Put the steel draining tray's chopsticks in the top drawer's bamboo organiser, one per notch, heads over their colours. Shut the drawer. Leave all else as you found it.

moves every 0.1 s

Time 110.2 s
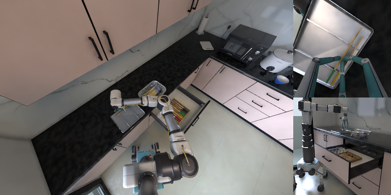C560 R438730346500600500431500573004t500489699i506504698m494504698e528659330

R515451501500502500500e515474504
R530451505500507500500
R544460507500513500500
R556475509500517500500
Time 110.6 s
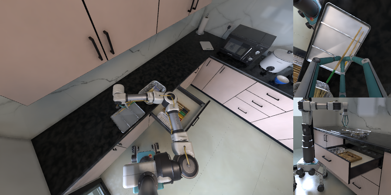C560 R449714348500600500439500579004t500490699i505505698m495505698e537651332

R562486510500518500500
R564494510499518499500e561499498
R565498510499518499500e559499495
R564499510500518499500
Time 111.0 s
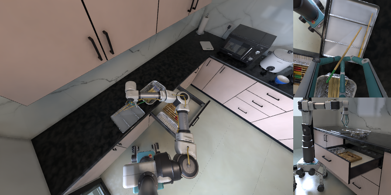C560 R471712352500600500457500590004t500490699i505505698m495505698e558650331

R565499510500518499500
R565499510500518499500
R565499510500518499500
R564499510500518500500
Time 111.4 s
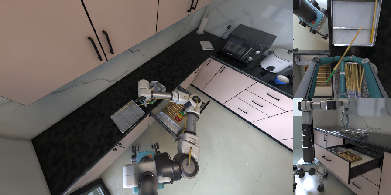C560 R494712356500600500478500598004t500490699i505505698m495505698e577651326

R564499510500518500500e552500478
R564499511500518499500e549499476
R564499511500518499500e547499474
R564498511500518499500e545501472
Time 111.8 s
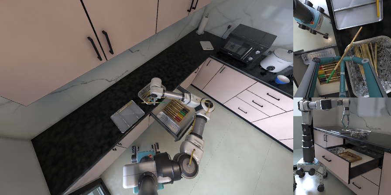C560 R514712359500600500497500600004t500490699i505505698m495505698e595651318

R565499510500518499500e542501471
R565499510500518499500
R565499510500518499500i495495498m504494498
R564499510500518499500
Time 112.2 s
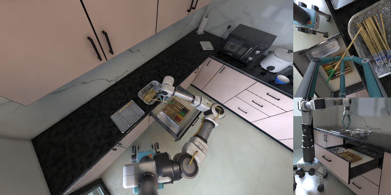C560 R539712364500600500522500598004t500489699i505505698m494505698e609651308

R564499510500518499500m505496498
R564501510500518499500
R564505510500518499500e526501471
R564511510501518500500
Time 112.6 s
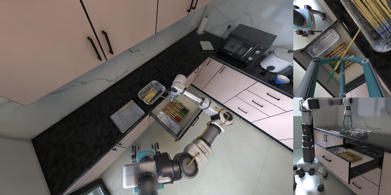C560 R562714368500600500542500591004t500490699i505505698m495505698e618652298

R562516510501518500500
R558525509500518499500
R554532509500518499500
R547541507500518499500
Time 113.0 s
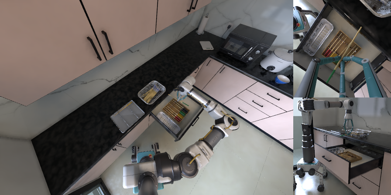C560 R582723371500600499561500579004t500490699i505505698m495505698e624654290

R541547506501517499500
R532554504501512500500e504513493
R525559503501507500500e501515497
R517562502e498516501
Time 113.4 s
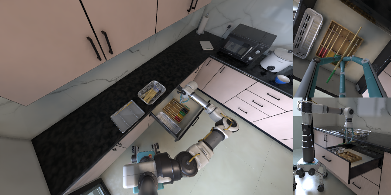C560 R593742373500600499572500570004t500490699i505505698m495505698e625659287

R511563501e496519503
R505563500e493520507
R501561499
R499552498
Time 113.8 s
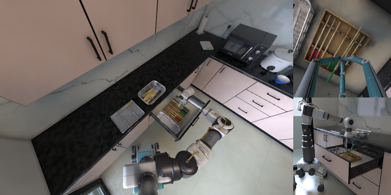C560 R596762373500600499572500570004t500490699i505505698m495505698e624665289

R499539499
R499522499
hold
R499501499
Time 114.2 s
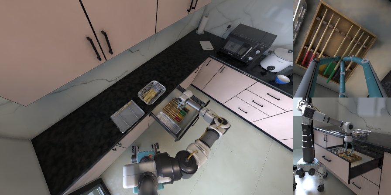C560 R596773373500600500572500570004t500490699i505505698m495505698e622669290

hold
Rm504495498
hold
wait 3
R499497499
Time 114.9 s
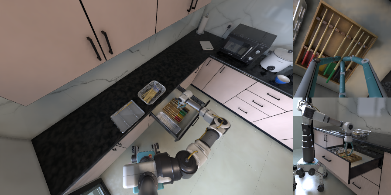C560 R596773373500600500572500570004t500489699i505505698m495505698e622669290

hold
hold
hold
R499507499
R499516499500499500500
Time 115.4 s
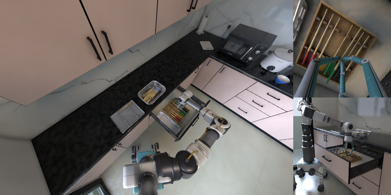C560 R596773373500600500572500570004t500489699i505505698m495505698e622669290

R499521499
R499517499
R500509499
hold
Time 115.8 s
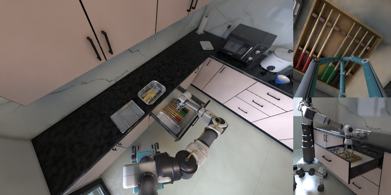C560 R596780373500600500571500570004t500490699i505505698m495505698e620672291

R499500499
hold
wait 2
Rt500505498i496496498m503496498
Rt500502499i499499499m501499499
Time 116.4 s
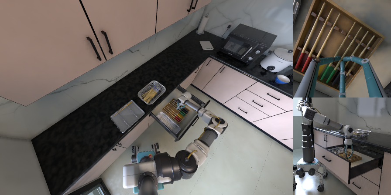C560 R596780373500600500571500570004t500490699i505505698m494505698e620672291

Rt500499500i501500500m499500500
Rt500499500i501500500m499500500
Rt500498500i502500500m498500500
Rt500497500i503501500m498501500
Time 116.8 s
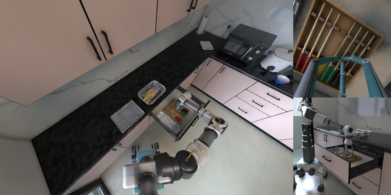C560 R595780373500600500571500570007t500488699i506506698m493506698e620672291

Rt500496500i504502500m496502500
Rt500498500m497501500
hold
hold
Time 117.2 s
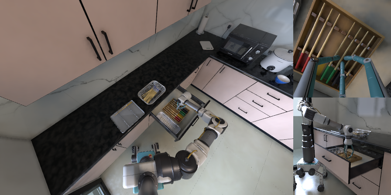C560 R595780373500600500571500570014t500485699i510508698m490508698e620672291

R499487499t500499500
R499474499
R500455499i502500500m499501500e508482495
R500444498i503500501m498501501
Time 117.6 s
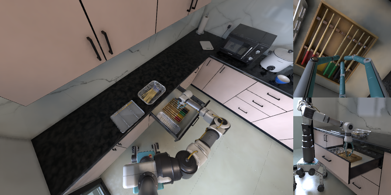C560 R595771373500600500571500570016t500484699i511508698m489508698e622669290

R499435499500499500500m497500501
R497433499500497500500i502500501
R493432498499492500500
R489432498499488500500
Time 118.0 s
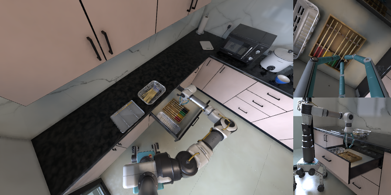C560 R594748373500600500567500574018t500484699i514508700m487508699e625662287

R482434497499485500500e500480503
R476437497500483500500
R467442495500483500500
R459447494499483500500
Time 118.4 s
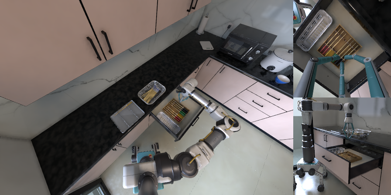C560 R586727372500600501551499586018t500484699i514508700m487508699e625655288

R450455492499483500500
R444462492499483500500
R439471491500483500500
R437479491500483500500e480493525
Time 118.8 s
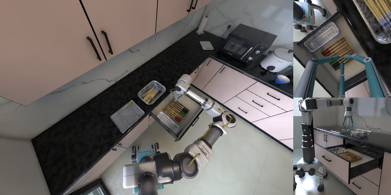C560 R566714370500600500532500595018t500484699i514508700m487508699e621652295

R435487490500483500500
R434492490500484500500
R432495490499484501500
R432497490499483501500
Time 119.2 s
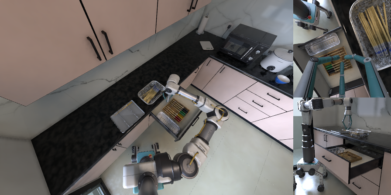C560 R544712367500600500513500599018t500484699i514508700m487508699e612651304

R433499490500483501500e466499529
R433499490500483500500
R433498490500483500500
R433499490500483500500
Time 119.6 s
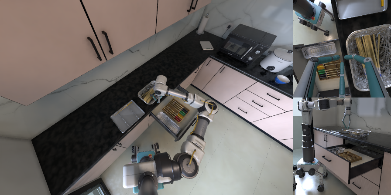C560 R521712364500600499492501600018t500484699i514508700m487508699e599651315

R433499491500483501500
R433499490500483501500e455499524
R433499490500483501500e453498522
R433499490500484500500e450498520
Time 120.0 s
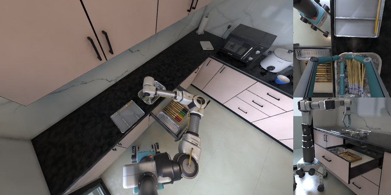C560 R498712361500600499472501596018t500484699i514508700m487508699e583650324

R433499490501484500500e447499518
R433499490501483500500
R433499490500483501500
R433499490500483501500
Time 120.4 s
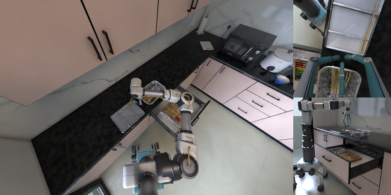C560 R478712358501600500455501589018t500484699i514508700m487508699e564650330

R432499490500483501500
R432499490501483500500e439498503
R433500490500484500500e438497500
R435503490500486500500e440498496
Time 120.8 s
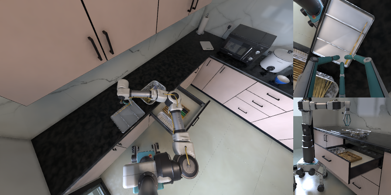C560 R452712355501600499436501577018t500484699i514508700m487508699e542649332

R442515491500490501500
R452526493
R469533495
R483531497
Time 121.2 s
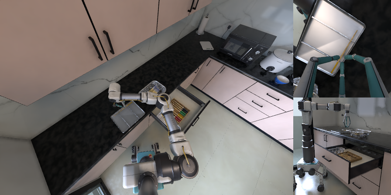C560 R437721353500600499431501573018t500484699i514508700m487508699e526653330

R494520498
hold
hold
hold
